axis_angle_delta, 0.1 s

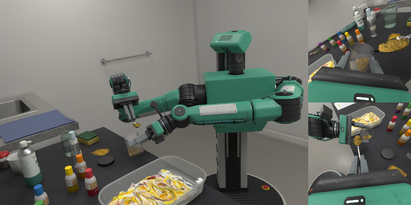R 383 -492 137, 70 36 -62, 46 -89 0, 7. L 529 -464 88, 37 -87 -34, -84 -15 -52, 57. Camera 1289 -248 480, -94 -15 -29, -12 99 -10

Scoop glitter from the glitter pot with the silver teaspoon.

right position: 0.0 0.0 0.0; gripper: 0.0
left position: 0.0 -0.8 -0.6; rotation: -0.62 0.77 0.16 9.3; gripper: 4.0
